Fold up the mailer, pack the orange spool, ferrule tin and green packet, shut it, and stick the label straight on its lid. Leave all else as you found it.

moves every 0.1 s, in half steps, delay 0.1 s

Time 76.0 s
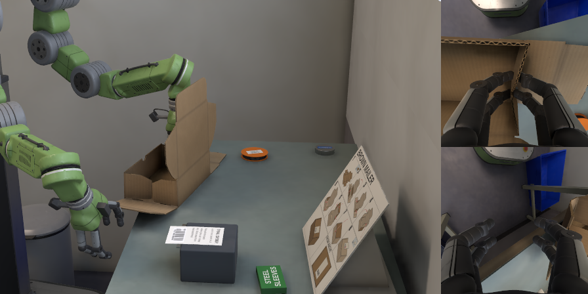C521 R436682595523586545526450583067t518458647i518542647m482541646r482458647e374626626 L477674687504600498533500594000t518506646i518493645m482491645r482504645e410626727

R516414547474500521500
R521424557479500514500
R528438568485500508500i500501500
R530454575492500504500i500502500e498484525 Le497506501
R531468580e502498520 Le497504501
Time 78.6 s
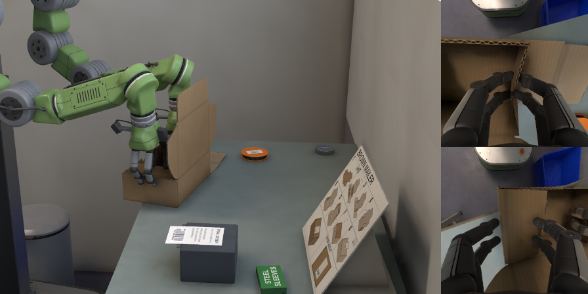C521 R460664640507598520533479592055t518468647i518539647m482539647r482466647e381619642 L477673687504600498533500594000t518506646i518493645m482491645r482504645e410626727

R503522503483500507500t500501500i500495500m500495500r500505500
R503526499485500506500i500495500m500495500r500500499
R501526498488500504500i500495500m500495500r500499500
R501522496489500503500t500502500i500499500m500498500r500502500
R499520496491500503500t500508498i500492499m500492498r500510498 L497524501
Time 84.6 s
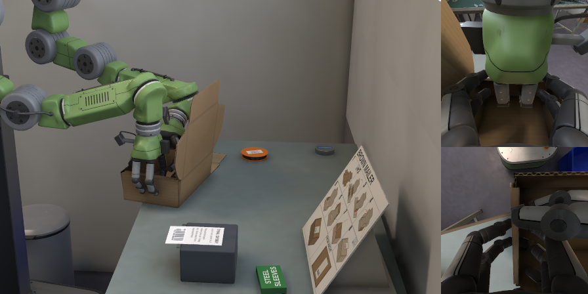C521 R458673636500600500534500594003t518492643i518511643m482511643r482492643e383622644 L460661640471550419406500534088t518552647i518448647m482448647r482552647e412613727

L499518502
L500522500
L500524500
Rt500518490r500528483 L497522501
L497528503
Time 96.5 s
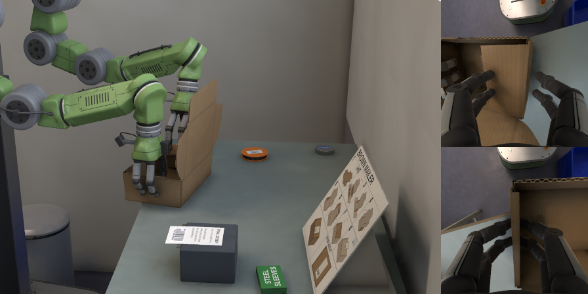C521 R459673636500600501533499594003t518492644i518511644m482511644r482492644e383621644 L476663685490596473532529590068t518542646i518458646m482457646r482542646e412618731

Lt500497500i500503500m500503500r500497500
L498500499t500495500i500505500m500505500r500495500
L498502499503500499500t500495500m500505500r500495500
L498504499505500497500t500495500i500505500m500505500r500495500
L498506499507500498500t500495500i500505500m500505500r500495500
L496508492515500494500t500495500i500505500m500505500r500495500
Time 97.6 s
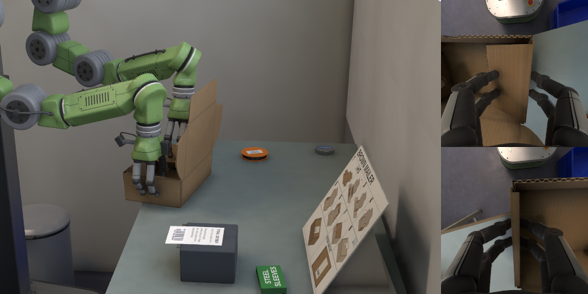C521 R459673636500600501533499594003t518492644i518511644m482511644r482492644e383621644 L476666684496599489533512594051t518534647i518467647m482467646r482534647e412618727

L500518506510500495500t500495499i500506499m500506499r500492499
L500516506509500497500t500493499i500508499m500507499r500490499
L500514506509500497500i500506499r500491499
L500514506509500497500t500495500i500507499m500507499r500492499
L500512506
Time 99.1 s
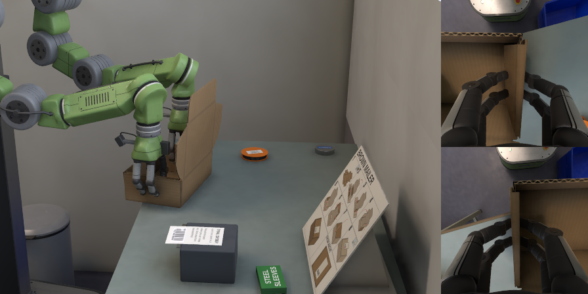C521 R459673636500600501533499594003t518492644i518511644m482511644r482492644e383621644 L477673688500600500533500594018t518516645i518483645m482483645r482517645e411621727

L500510506t500492497i500518493m500518493r500485495
Lt500491497i500519492m500519492r500484494
Lt500491496i500521491m500520491r500483493
Lt500490496i500522491m500521491r500482493
Lt500489495i500523490m500522490r500481492
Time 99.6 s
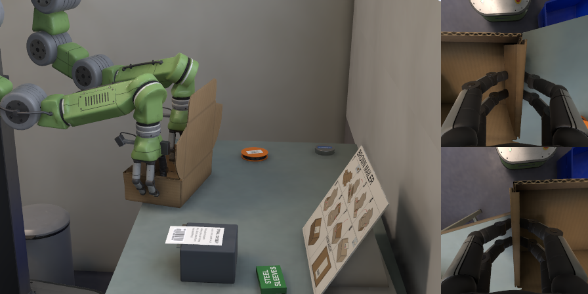C521 R458673636500600501533499594003t518492644i518511644m482512644r482492644e383621644 L477673688500600499533501594017t518516645i518483645m482484645r482516644e411622727

Ri500470481 Lt500488495i500524489m500523490r500480491
Li500525489m500524489r500479491
Lt500487494i500526488m500526488r500478490
Lt500486494i500527487r500477489
Lt500485494i500528487m500527487r500475489
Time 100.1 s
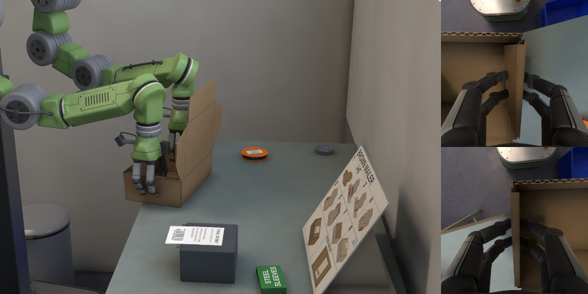C521 R458673636500600501533499594003t518492644i518511644m482512644r482492644e383621644 L477673688500600499533501594016t518515644i518484645m482484644r482516644e411622727

Lt500485493r500475488
Lt500485493i500522489m500522489r500475488
Lt500484493i500523488m500523488r500474487
Li500524487m500524487r500473486
Lt500483492i500525486m500525486r500472485
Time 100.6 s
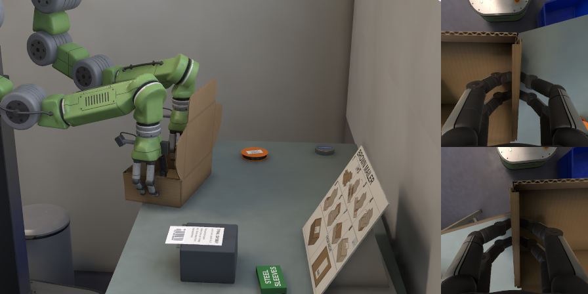C521 R458673636500600500533500594003t518492644i518511644m482511644r482492644e383621644 L477674689500600500533500594003t518510643i518491643m482492643r482511643e411622727

Rt500517491i500473483m500473484r500526484 Lt500484492r500473486
R499498502t500508496i500487494m500487494r500513494 Lt500489495i500518491m500518491r500480491
R499496502t500499500i500500501m500500501r500501500 Lt500493497i500513494m500513494r500485494
Ri500501500m500501500r500499500 Lt500495498i500509496m500509496r500489496
Rt500499500i500501500m500501500r500499500 Lt500497499i500507498m500507498r500492497
Rt500499499i500502499m500502499r500499499 Lt500498500i500505499m500505499r500493498
Rt500497500i500503500m500503500r500498500 Lt500499500i500504499m500504499r500495499
R499474502t500487501i500512501m500512501r500487501 Lt500499500i500503499m500503499
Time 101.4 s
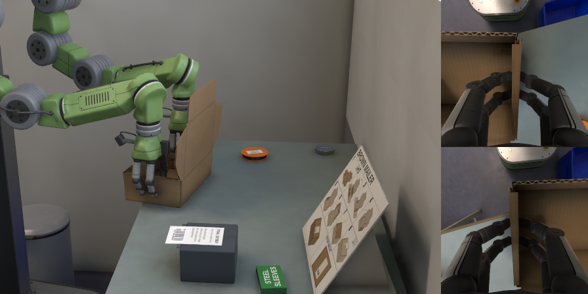C521 R458673636500600500533500594009t518489645i518514645m482514645r482489645e383621644 L477674689500600500533500594005t518512644i518490644m482491643r482512644e411622727

R501442504t500482501i500517501m500517501r500480501 Lt500499500r500496499
R504424512499504502500t500480501i500520501m500520501r500478501 Li500502500m500502500
R506424521501506503500t500481501i500520501m500520501r500480501 Lt500499500
R513444538510520509500t500482501i500520501m500520501r500481501 Li500501500r500496499
R520472553518536516500t500483500i500518500m500518500r500482500 Li500502499m500502499
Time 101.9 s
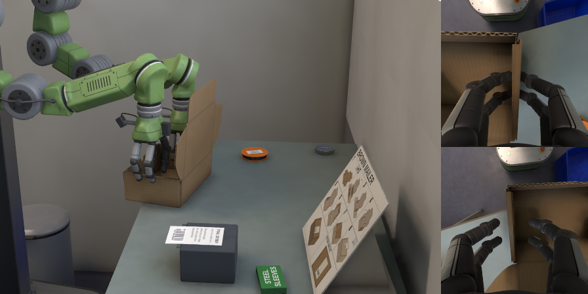C521 R459660638500600501535500594055t518465646i518535646m482535646r482466646e385614645 L477674689500600500533500594007t518512645i518490644m482490644r482512644e411622727

R523490558525548521500i500511500m500510500 Lt500500499
R522496556529550522500i500505500e548464495 Lr500497499
R517498545530552523500e542480488
R512500533533550521500e531492483 Lt500499500i500501500
R509502524536550520500e520500479 Lm500501500
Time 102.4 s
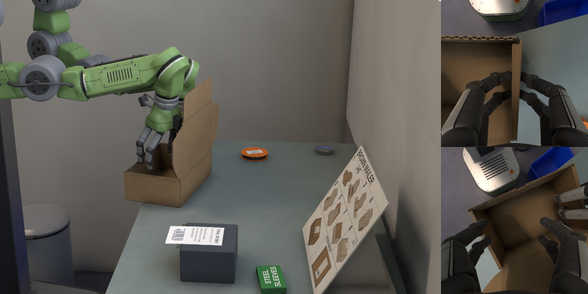C521 R464656652487596524569492572088t518448646i518552647m482551647r482448646e396603644 L477674689500600500533500594007t518513644i518490644m482490644r482512644e411622727

R508502521536550520500e511506478
R505502523534550519500e502510480
R507502523534550519500e495514482 Lm500502499
R508502526534550518500e488526486 Le503500499
R509504530535548516500e478530491
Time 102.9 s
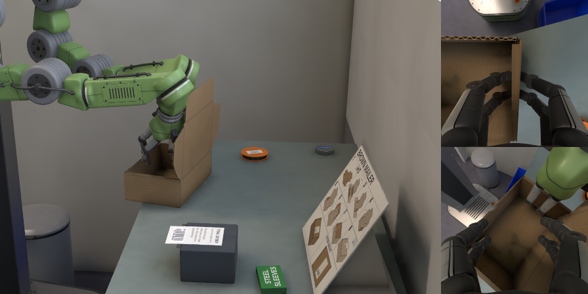C521 R467656659489581557595492531088t518448646i518552647m482552647r482448646e398604639 L477674689500600500533500594007t518513644i518489644m482490644r482512644e411621727

R508506539537550510500e463538498 Le503498499
R514508549539550504500e472522501 Le503508499
R515512557537550502500
R515512562534550499500
R516516566523540499500
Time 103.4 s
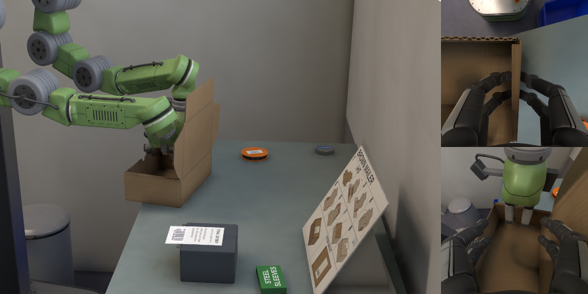C521 R471657671513558580599498486088t518448646i518552647m482551647r482448646e389611639 L477674689500600500533500594007t518513644i518489644m482490644r482512644e411622727

R521520570509522499500
R518516554500510500500
R508508528
hold
Li500502499
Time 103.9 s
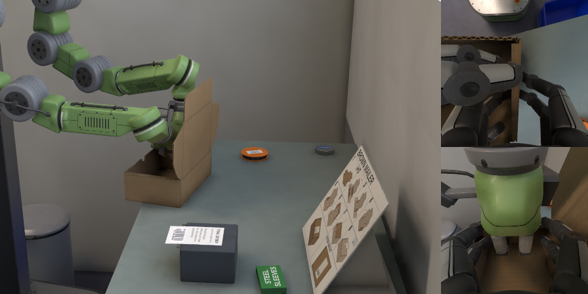C521 R476661685529551581594501466088t518448646i518552647m482551647r482448646e382616644 L477674689500600500533500594007t518513644i518489644m482490644r482512644e411622727

hold
hold
Lm500501500
R496500501
hold
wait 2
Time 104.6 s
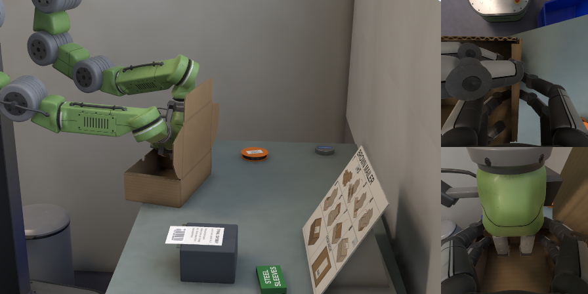C521 R476661685529551581594500466088t518448646i518552647m482551647r482448646e382616644 L477674689500600500533500594007t518513644i518489644m482490644r482512644e411622727

R498508499
R498518499
R498522499
R498518499
R498516499
R498518499
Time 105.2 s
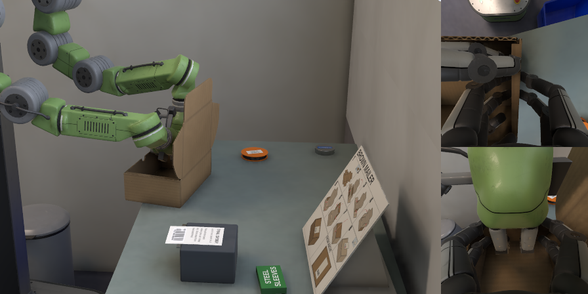C521 R476665685529550581594500466088t518448646i518552647m482551647r482448646e382618644 L477674689500600500533500594007t518513644i518489644m482490644r482512644e411622727

R496526501 Lm500502499
R496532501
R496532501499500504500i500502500
Rt499502501i500503500
Rt498503501
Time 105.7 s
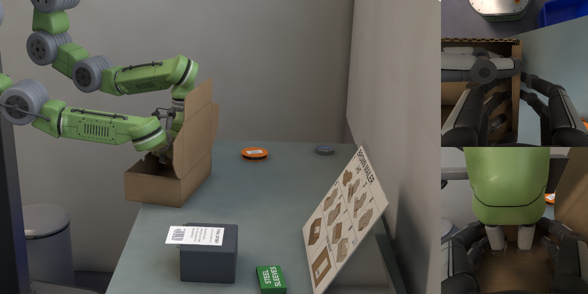C521 R476665684530548582594498467088t520446646i518550647m482551647r482448646e384618643 L477674689500600500533500594007t518513644i518489644m482490644r482513644e411622727

Rt498504501i500504500 Li500501500
Ri500505500
Rt497505501
R493524502t498507500i500498500m500498499r500503500 Lt500496499i500506498m500505499r500492498
R492500498t498511500i500492500m500492500r500509500 L502498501t500493498i500510497m500509497r500488496
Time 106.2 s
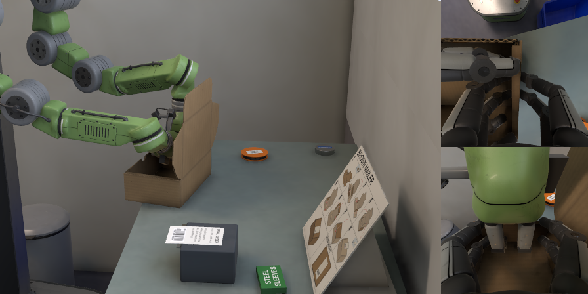C521 R476665684530547583594498467088t520446646i518550646m482551647r482448646e384619643 L477674689500600500533500594008t518513644i518489644m482490644r482513644e411622727

R489472488t498514500i500488500m500488500r500513500 Lm500510497
R484446465494502504500t499511500m500488500r500512500 L500496500i500510496m500510496
R476430437493500502500t500506500i500489500m500489500r500510500
R463442408487496500500t500503500i500495500m500495500r500505500
R454460384482490496500t500504500i500496500m500496500r500504500
